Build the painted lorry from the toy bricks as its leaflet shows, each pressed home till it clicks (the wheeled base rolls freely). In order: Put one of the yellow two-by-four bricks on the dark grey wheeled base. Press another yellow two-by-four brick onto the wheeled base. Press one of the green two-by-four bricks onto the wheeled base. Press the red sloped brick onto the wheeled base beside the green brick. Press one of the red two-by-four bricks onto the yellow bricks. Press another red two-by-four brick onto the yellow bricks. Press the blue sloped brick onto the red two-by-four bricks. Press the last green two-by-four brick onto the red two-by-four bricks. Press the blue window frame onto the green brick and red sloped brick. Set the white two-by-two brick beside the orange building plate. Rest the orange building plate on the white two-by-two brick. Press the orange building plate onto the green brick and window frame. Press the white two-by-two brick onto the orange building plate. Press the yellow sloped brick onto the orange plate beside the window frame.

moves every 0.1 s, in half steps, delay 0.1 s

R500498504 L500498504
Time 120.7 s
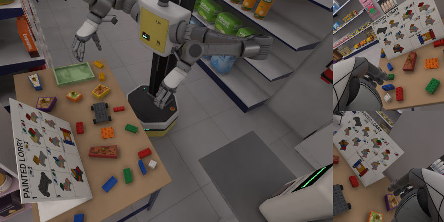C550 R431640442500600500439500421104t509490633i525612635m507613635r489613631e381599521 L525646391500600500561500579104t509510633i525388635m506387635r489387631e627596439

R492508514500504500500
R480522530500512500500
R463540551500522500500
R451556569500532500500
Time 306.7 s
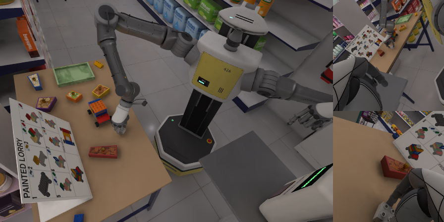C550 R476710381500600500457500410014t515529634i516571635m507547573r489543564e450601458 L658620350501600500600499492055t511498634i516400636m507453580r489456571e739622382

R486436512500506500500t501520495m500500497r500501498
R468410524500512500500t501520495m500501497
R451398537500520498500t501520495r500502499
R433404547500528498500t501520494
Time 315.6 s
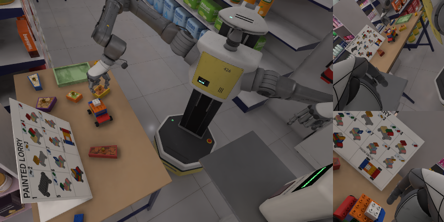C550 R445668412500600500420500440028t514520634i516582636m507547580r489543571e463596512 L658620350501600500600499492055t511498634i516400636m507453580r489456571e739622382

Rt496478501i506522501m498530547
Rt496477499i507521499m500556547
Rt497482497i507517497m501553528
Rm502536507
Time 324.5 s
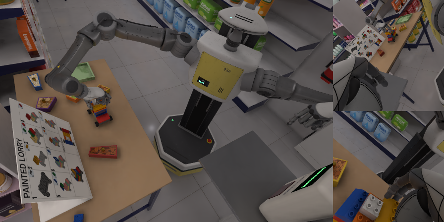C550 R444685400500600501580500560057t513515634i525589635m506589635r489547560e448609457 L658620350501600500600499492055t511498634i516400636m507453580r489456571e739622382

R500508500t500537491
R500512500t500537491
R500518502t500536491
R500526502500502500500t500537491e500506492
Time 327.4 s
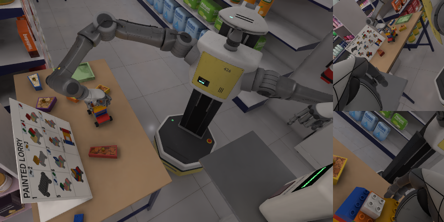C550 R444687399500600501581500559057t513514634i526588635m507588635r489547560e448610456 L658620350501600500600499492055t511498634i516400636m507453580r489456571e739622382

Ri500501500m500501500
R500500502m500501500
Rt500501500i500501499m500501500
Rt500499500i500501500m500501500
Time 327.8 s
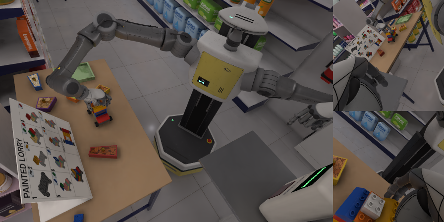C550 R444687400500600501581500559062t512512634i526589636m507590635r489547560e448610456 L658620350501600500600499492055t511498634i516400636m507453580r489456571e739622382

Rt499495500i500505500m500505500r500499501
Rt499491499i500508500m500508500r500498505
Rt499491500i500510500m500510500r500497507
Rr500498507
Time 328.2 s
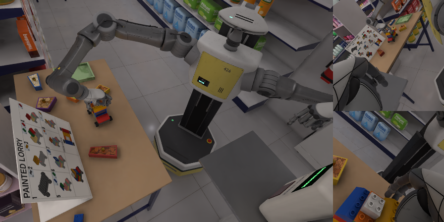C550 R444687400500600501581500559071t511507634i526594635m507595635r489546562e448610456 L658620350501600500600499492055t511498634i516400636m507453580r489456571e739622382

Rt500498500i500502500m500503500r500499506
R502494502m500499500
R502484502
R500476502r500500501
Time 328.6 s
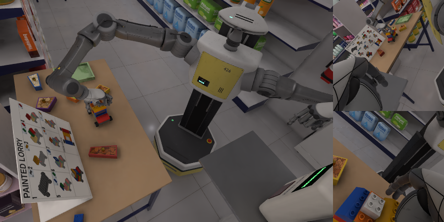C550 R444687400500600501581500559082t511502634i526600636m507601635r489543570e448609456 L658620350501600500600499492055t511498634i516400636m507453580r489456571e739622382

R500472502
R500472502
R500474502
R492478492
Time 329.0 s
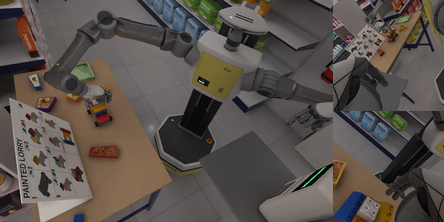C550 R444682400499600501581500559082t511502633i526600635m507600635r489543571e449607457 L658620350501600500600499492055t511498634i516400636m507453580r489456571e739622382

R476484472
R463492459
R461504455
R471512466
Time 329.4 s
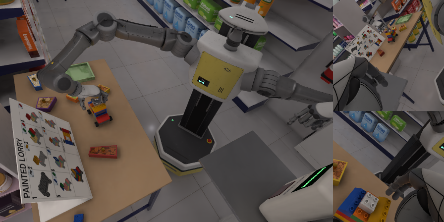C550 R439678394500600501581499559082t511502633i526600635m507600635r489543571e449608451 L658620350501600500600499492055t511498634i516400636m507453580r489456571e739622382

R488518486
R498522500
R502526504
R502526502
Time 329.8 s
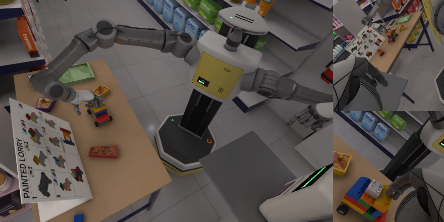C550 R435682390500600501581499559082t511502633i526600635m507600635r489543571e450612445 L658620350501600500600499492055t511498634i516400636m507453580r489456571e739622382

R500530502
R498534502m500502502
Ri500501500
R494528506
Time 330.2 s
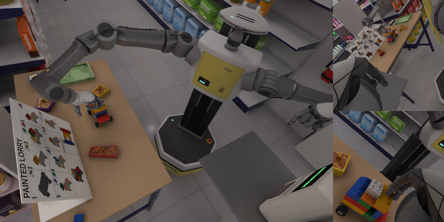C550 R436683389502600502581497559080t511502633i526599635m507598634r489543571e450614443 L658620350500600500600500492055t511498634i516400636m507453580r489456571e739622382

R494520506m500503502
R496512504i499502500m500504503
R498502504
R498492504m500504503
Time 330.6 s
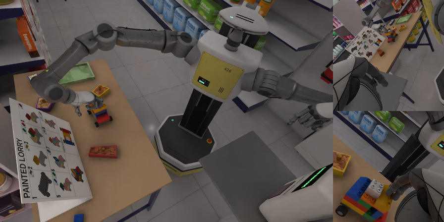C550 R436683390503600503581496559081t511502633i526600635m507598634r489543571e450614443 L658620350501600500600499492055t511498634i516400636m507453580r489456571e739622382

R498482504i500499500e502476508
R500478504e502478504
R502484502m500499499e500494502
Rm500498498e500500496
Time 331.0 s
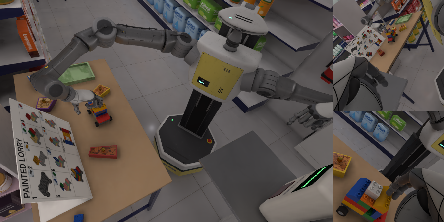C550 R435680390500600501581499559083t511502633i525600635m507602637r489543571e450610445 L657620350501600500600499492055t511498634i516400636m507453580r489456571e739622382

hold
hold
R504478500
R514458496
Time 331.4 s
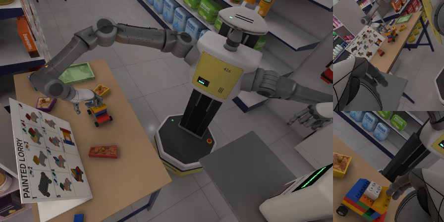C550 R435679390500600501581500559082t511502633i525600635m507600635r489543571e450610445 L658620350501600500600499492055t511498634i516400636m507453580r489456571e739622382

R546464475
R577480451
R587484433
R585480427
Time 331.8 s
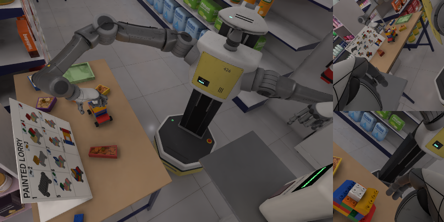C550 R445673384499600501581500559082t511502633i525600635m507600635r489543571e452606443 L658620350501600500600499492055t511498634i516400636m507453580r489456571e739622382

R577476431498500498500
R569476441
R549482459
R532490478e512494476
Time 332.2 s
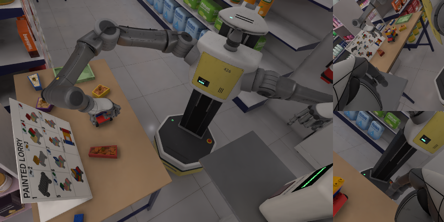C550 R462668368499600501581500559082t511502633i525600635m507600635r489543571e455606431 L658620350501600500600499492055t511498634i516400636m507453580r489456571e739622382

R514496492
R504498500
hold
hold
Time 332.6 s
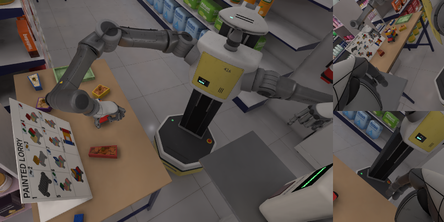C550 R466667365500600500581500559082t511502633i525600635m507600635r489543571e457604428 L658620350501600500600499492055t511498634i516400636m507453580r489456571e739622382

hold
hold
hold
hold
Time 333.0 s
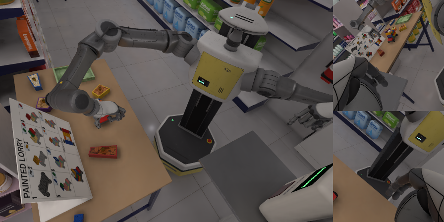C550 R466667365500600500581500559082t511502633i525600635m507600635r489543571e457604428 L658620350501600500600499492055t511498634i516400636m507453580r489456571e739622382

hold
hold
hold
hold
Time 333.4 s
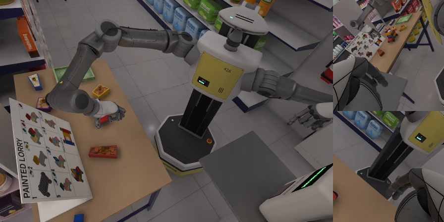C550 R466667365500600500581500559082t511502633i525600635m507600635r489543571e457604429 L658620350501600500600499492055t511498634i516400636m507453580r489456571e739622382

done
